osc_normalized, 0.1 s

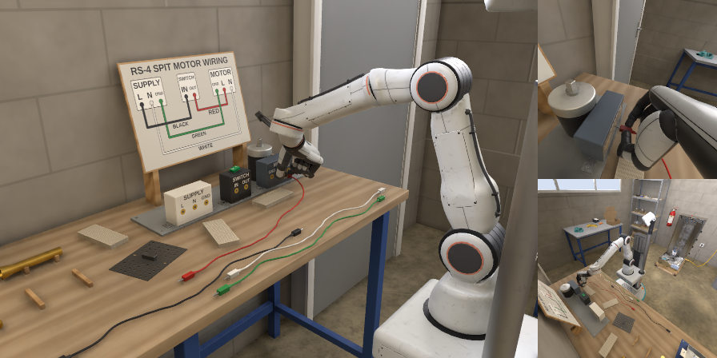R 682 -103 886, 42 -2 -91, -3 -100 0, 0, tips 25 51 154, 26 79 156, 9 64 89, -14 61 80, -31 59 72. Base. Camera -216 930 1407, 64 -68 -36, -73 -68 -1

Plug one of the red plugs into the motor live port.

[0.004, -0.001, -0.001, 0.000, 0.000, 0.000, 1.00, 0.000, 0.000, 0.000, 0.000, 0.000, 0.000, 0.000, 0.000, 0.000, 0.000, 0.000, 0.000, 0.000, 0.000, 0.000, 0.000, 0.000, 0.000]
